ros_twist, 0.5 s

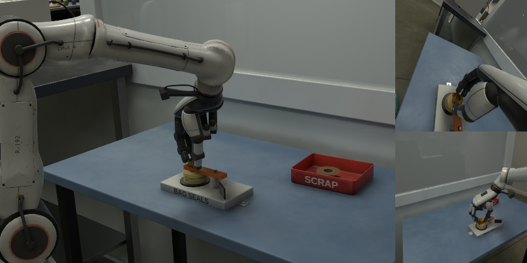R 519 -5 84, 2 -1 -100, 43 90 0, 32, tips 21 40 177, 34 94 178, 9 93 178, -14 57 94, -30 55 85. Base. Camera -379 -959 569, 66 69 -30, 71 -70 -5

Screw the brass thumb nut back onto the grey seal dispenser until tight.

twist: {linear: {x: -0.002, y: 0.001, z: 0.000}, angular: {x: 0.00, y: 0.00, z: 0.12}}
gripper: {position: 0.005}
thumb: {thumb_x: 0.007, thumb_y: 0.054, thumb_z: -0.020}
index: {index_x: -0.004, index_y: -0.021, index_z: -0.008}
middle: {middle_x: -0.002, middle_y: -0.019, middle_z: -0.012}
ring: {ring_x: 0.000, ring_y: 0.000, ring_z: -0.011}
little: {little_x: 0.001, little_y: 0.002, little_z: -0.011}
cmd_vel: {linear: {x: 0.000, y: 0.000}, angular: {z: 0.000}}
